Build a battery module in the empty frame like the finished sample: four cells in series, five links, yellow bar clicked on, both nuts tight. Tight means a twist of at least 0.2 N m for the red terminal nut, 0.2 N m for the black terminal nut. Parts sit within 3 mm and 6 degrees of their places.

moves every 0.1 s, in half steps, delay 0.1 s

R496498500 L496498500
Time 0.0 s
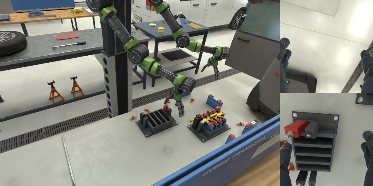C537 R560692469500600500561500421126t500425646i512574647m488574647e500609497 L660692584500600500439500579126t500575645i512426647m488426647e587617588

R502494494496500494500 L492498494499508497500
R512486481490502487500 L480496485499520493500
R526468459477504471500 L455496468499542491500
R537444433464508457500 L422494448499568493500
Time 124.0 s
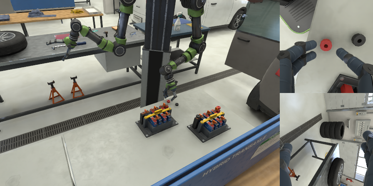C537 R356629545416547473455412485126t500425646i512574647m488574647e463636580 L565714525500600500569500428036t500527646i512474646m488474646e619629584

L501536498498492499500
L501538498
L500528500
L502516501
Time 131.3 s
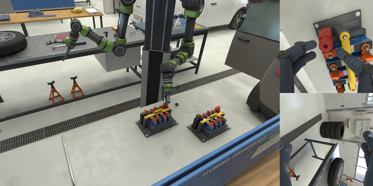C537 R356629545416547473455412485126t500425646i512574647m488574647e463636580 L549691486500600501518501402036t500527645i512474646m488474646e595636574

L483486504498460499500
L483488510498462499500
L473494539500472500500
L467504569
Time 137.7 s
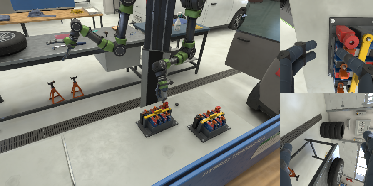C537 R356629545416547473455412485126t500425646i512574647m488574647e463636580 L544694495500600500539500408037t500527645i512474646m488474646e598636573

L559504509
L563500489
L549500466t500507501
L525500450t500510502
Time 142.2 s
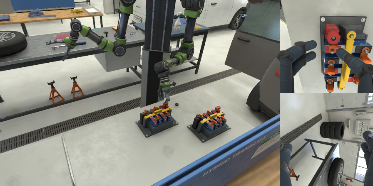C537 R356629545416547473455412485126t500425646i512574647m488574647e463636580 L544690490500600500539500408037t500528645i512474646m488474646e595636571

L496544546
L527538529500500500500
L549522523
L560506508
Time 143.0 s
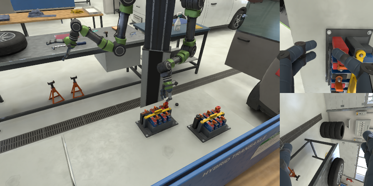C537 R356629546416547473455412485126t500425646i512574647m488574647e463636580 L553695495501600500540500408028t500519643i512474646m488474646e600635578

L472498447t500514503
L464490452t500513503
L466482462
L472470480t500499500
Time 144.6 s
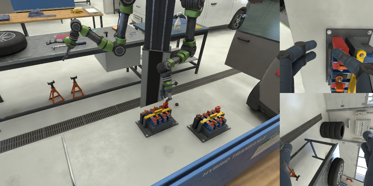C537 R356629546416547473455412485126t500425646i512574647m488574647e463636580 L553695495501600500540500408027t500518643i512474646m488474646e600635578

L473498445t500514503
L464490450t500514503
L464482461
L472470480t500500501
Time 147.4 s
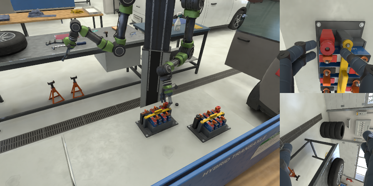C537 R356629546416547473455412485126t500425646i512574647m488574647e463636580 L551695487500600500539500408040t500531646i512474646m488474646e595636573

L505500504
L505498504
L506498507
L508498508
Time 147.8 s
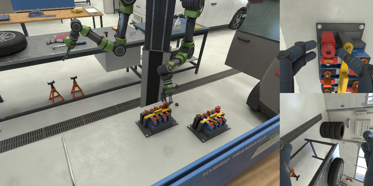C537 R356629545416547473455412485126t500425646i512574647m488574647e463636580 L552695487500600500539500408037t500528646i512474646m488474646e596636573

hold
L507498505
hold
hold
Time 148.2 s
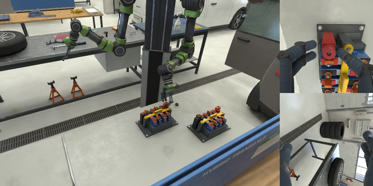C537 R356629546416547473455412485126t500425646i512574647m488574647e463636580 L552695488500600500539500408037t500528646i512474646m488474646e596636574

hold
L509496510
L518492518
L518480520
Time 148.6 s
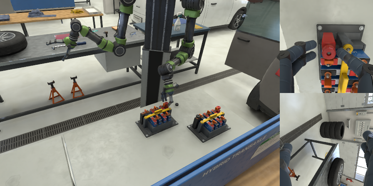C537 R356629545416547473455412485126t500425646i512574647m488574647e463636580 L553694489500600500539500408037t500528646i512474646m488474646e597636575

L514468514
L508466508
L500470500
L484484487
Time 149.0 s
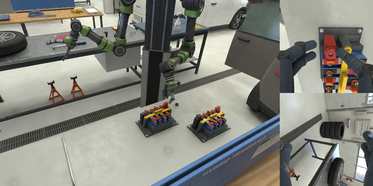C537 R356629545416547473455412485126t500425646i512574647m488574647e463636580 L555690490500600500539500408037t500528646i512474646m488474646e598635577

L471494477
L472500478
hold
L493500495
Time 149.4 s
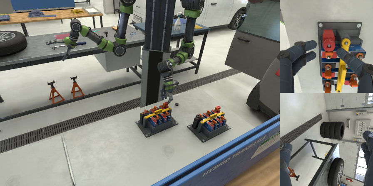C537 R356629545416547473455412485126t500425646i512574647m488574647e463636580 L551689487500600500539500408037t500528646i512474646m488474646e595636573

hold
hold
hold
hold
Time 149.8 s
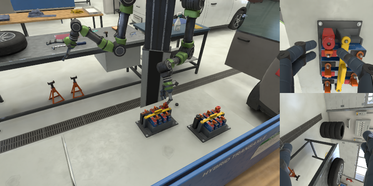C537 R356629545416547473455412485126t500425646i512574647m488574647e463636580 L550689487500600500539500408037t500528646i512474646m488474646e595636572

hold
L500500500
L499500497
L498502495
L496502494
hold
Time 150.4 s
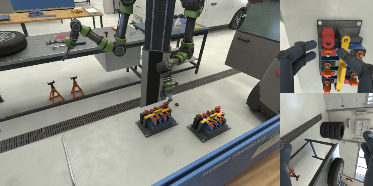C537 R356629545416547473455412485126t500425646i512574647m488574647e463636580 L550689486500600500539500408037t500528646i512474646m488474646e594637571

hold
hold
hold
L490496504
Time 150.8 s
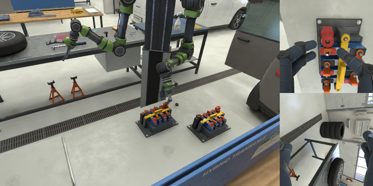C537 R356629545416547473455412485126t500425646i512574647m488574647e463636580 L549690486500600500539500408037t500528646i512474646m488474646e594637571

L478494512
L465498542
L460508570
L474528567
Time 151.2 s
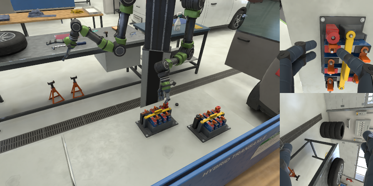C537 R356629545416547473455412485126t500425646i512574647m488574647e463636580 L544690490500600500539500408037t500528646i512474646m488474646e595636571

L496546546
L526540530499500502500
L550524525
L561506510
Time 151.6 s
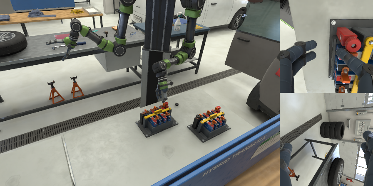C537 R356629545416547473455412485126t500425646i512574647m488574647e463636580 L545695497500600499539500408035t500525645i512474646m488474646e600636574

L563500489
L548498464t500505501
L526498448t500508501
L495498444t500510502
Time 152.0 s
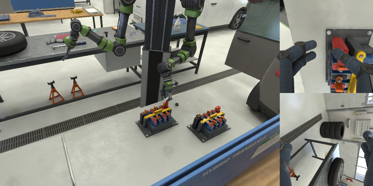C537 R356629546416547473455412485126t500425646i512574647m488574647e463636580 L554695495500600500539500408029t500519643i512474646m488474646e600635578

L472498447t500512502
L472498452t500519504
L477498451t500524506
L484498450t500528507
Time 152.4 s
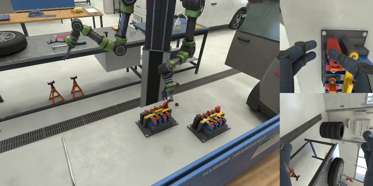C537 R357628547416547472456412485126t500425646i512574647m488574647e463636580 L554695493501600501541500409019t500510640i512474646m488474646e597636575

L486500451t500533507
L485498453t500539507
Lt500544507
Lt500549507
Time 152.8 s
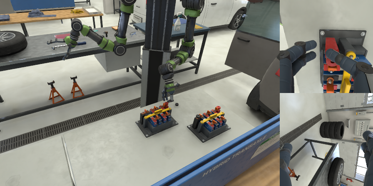C537 R356629547416547472455412485126t500425646i512574647m488574647e463635580 L555695491501600501540500409017t500508639i512474646m488474646e597636575

L481500457t500552506
hold
hold
L492498484t500551506
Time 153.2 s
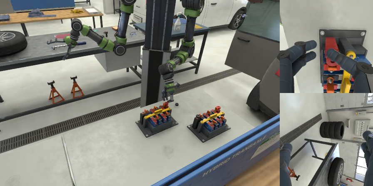C537 R356629547416547472455412486126t500425646i512574647m488574647e462635579 L555695491501600501540500408018t500509640i512474646m488474646e596636575

L504492506
L508482508
L506472500
L508468508t500493499
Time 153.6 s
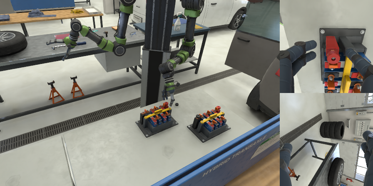C537 R355630545416547473455412485126t500425646i512574647m488574647e462636579 L555693491500600499539499408065t500556647i512474646m488474646e599635578

L501466507t500475499
L481478483t500474499
L459490459t500484499
L456500454
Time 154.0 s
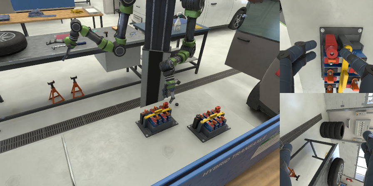C537 R356629546416547473455412485126t500425646i512574647m488574647e463636580 L553689490500600499539499408040t500530646i512474646m488474646e597636575

hold
L488502482
hold
hold
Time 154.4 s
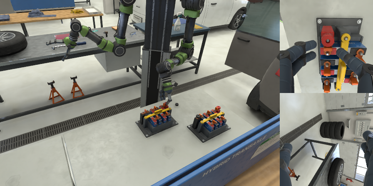C537 R355630545416547473455412485126t500425646i512574647m488574647e463636580 L549690485500600500539500408037t500527646i512474646m488474646e594637571

hold
hold
hold
L490498504
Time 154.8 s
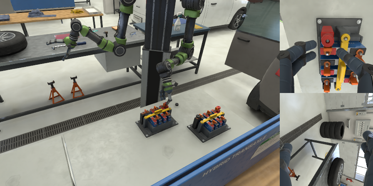C537 R356629546416547473455412485126t500425646i512574647m488574647e463636580 L549690486500600499539500408037t500527646i512474646m488474646e594637571

L479496513501502498500
L466498544
L461506573
L476528568502500501500
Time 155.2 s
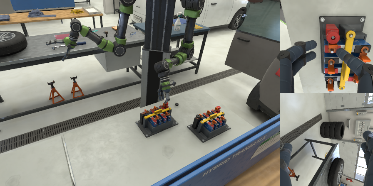C537 R356629545416547473455412485126t500425646i512574647m488574647e463636580 L544690490501600500539499408037t500527646i512474646m488474646e595636571

L498546547
L526540530
L548524524
L561506510
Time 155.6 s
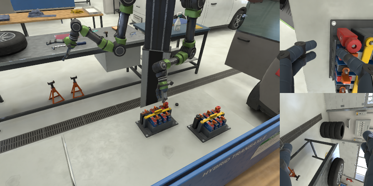C537 R356629545416547473455412485126t500425646i512574647m488574647e463636580 L545695497500600500539500408035t500526645i512474646m488474646e599636574

L563500489
L548498464t500505501
L524498447t500507501
L493498445t500509501
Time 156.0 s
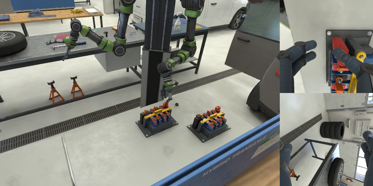C537 R356629546416547473455412485126t500425646i512574647m488574647e463636580 L554695495500600501539500408031t500521644i512474646m488474646e600635578

L471498449t500510502
L464490450t500516504
L459480448t500521505
L454466450t500525505
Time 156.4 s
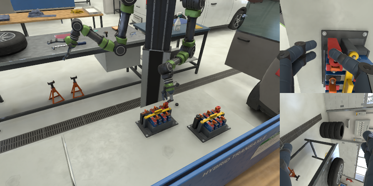C537 R357628547416547472456412485126t500425646i512574647m488574647e463636580 L554695493502600502541501409022t500513641i512474646m488474646e597636574

L442454458t500529505
R489508489 L490504492501500498500t500529506i500502500m500503500 B500500500
L493506491t500529505
L495506487t500530504i500502500
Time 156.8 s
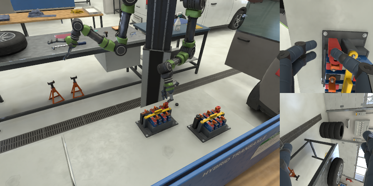C537 R357628546416547472456412485126t500425646i512574647m488574647e463635580 L554693492503600503543502410028t500521644i512475646m488475646e596636573

Lt500527504
L501506498t500503500
Lt500485499
L510496506t500498498i500504499m500503499
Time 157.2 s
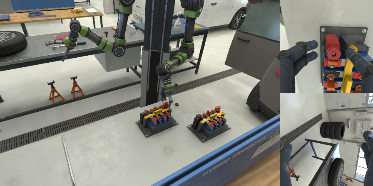C537 R355630545416548473455412485126t500425646i512574647m488574647e463636580 L552695490504600504541502409046t500540647i512476646m488476646e596636573

L508494506t500502498i500498500m500497500
L501488503t500498499m500497501
L498478499t500489500
L498470499t500488500
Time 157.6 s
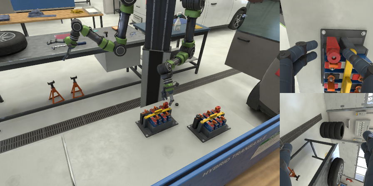C537 R356629546416547473455412485126t500425646i512574647m488574647e463636580 L553693491503600503541502409043t500535646i512475646m488474647e596636574

L500470500t500489497i500508498m500509498
L499478493499502502500t500497500i500499501m500500499
L490490476495504507500t500499500i500498501m500498500
L483496467492504508500
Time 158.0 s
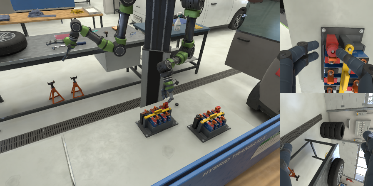C537 R356629545416547473455412485126t500425646i512574647m488574647e463636580 L552689490502600503540502408034t500527645i512476647m488476646e596636573

L487500473i500498500
L491500485
hold
L500500500
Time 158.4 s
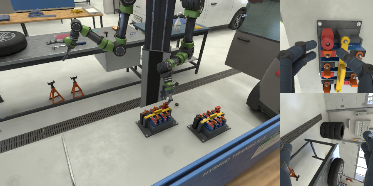C537 R356629545416547473455412485126t500425646i512574647m488574647e463636580 L550690486500600500539500408036t500527645i512474647m488474646e595636572

hold
hold
hold
L488498502
L471496507
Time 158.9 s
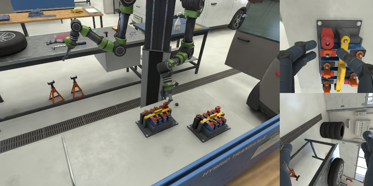C537 R356629545416547473455412485126t500425646i512574647m488574647e463636580 L550690486500600500539500408036t500527645i512474647m488474646e594637572

L458498539
L456506568
L472528566
L496546546
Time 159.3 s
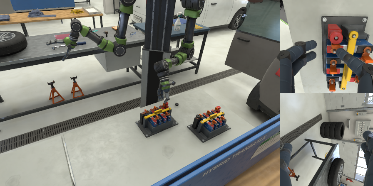C537 R356629545416547473455412485126t500425646i512574647m488574647e463636580 L544690492500600500539500408036t500527645i512474647m488474646e597636572

L526540530
L549522527
L563506511
L565500490
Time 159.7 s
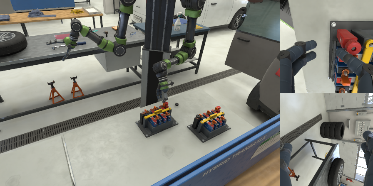C537 R356629545416547473455412485126t500425646i512574647m488574647e463636580 L547695497500600500539500408033t500524645i512474647m488474646e601635576

L548498464t500505501
L525498445499500502500t500507502
L493498443t500508502
L471498449t500510502
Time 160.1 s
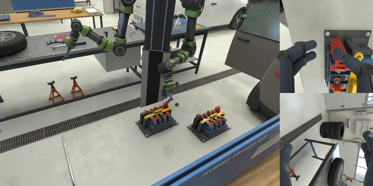C537 R356629546416547472455412485126t500425646i512574647m488574647e463636580 L554695494500600501539501408027t500518643i512474647m488474646e599635577

L472498454t500517504
L476498453t500522505
L481498451t500526505
L486498451t500530506
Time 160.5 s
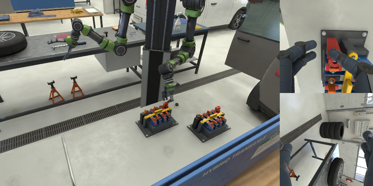C537 R358628547416547472456412485126t500425646i512574647m488574647e463636580 L555696492501600501541501409020t500511641i512474647m488474646e597636575

Lt500535506
Lt500540507
Lt500545506
Lt500548506
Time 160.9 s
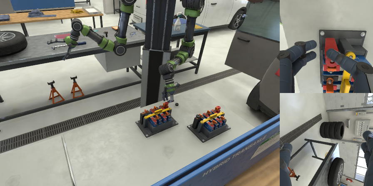C537 R357629547416547472455412485126t500425646i512574647m488574647e463636580 L555696491501600501540501409018t500509640i512474647m488474646e596636575

Lt500550506
Lt500550505
L480500459t500550505
L490498478
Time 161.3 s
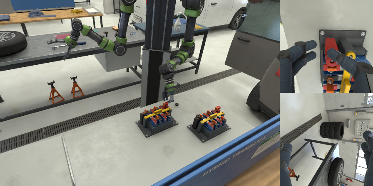C537 R357629547416547472455412485126t500425646i512574647m488574647e463636580 L555695491501600501540501408020t500510641i512474647m488474646e597636575

L504494502
L508484508
L514476519t500502500
L511462520t500477500
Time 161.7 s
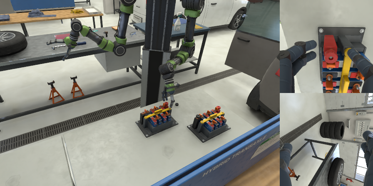C537 R356630544416547473455412485126t500425646i512574647m488574647e463636579 L555694490499600500539500408065t500556646i512474647m488474646e599635578

L507464514t500473499
L487476490
L459492459t500492499
L452500448
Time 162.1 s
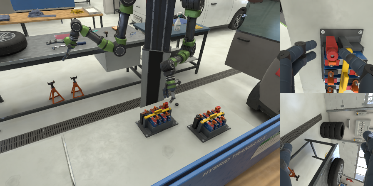C537 R356629546416547473455412485126t500425646i512574647m488574647e463636580 L555689492499600499539500408038t500529646i512474647m488474646e598636576

L465502459
Lt500499500
L495500496
hold
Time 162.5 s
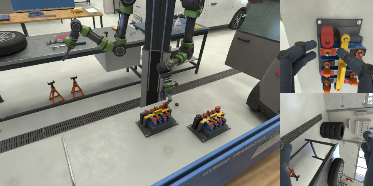C537 R356630545416547473455412485126t500425646i512574647m488574647e463636580 L549690485500600500539500408037t500527646i512474647m488474646e594637571

hold
hold
hold
L491498501
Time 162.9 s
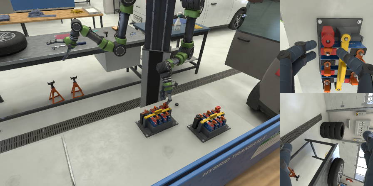C537 R356629546416547473455412485126t500425646i512574647m488574647e463636580 L549690486499600500539500408036t500527646i512474647m488474646e594637571

L479496509501500498500
L465498542
L462506571
L476526568
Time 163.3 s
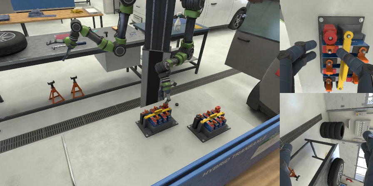C537 R356629545416547473455412485126t500425646i512574647m488574647e463636580 L545690488500600500539500408036t500527646i512474647m488474646e595637571

L498546547
L526540530
L548524526
L563506511
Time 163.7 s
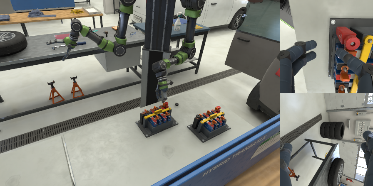C537 R356629545416547473455412485126t500425646i512574647m488574647e463636580 L545695496501600500539500408036t500527646i512474647m488474646e599636574

L565500490
L550498464t500505501
L525498445t500508501
L493498443t500509502
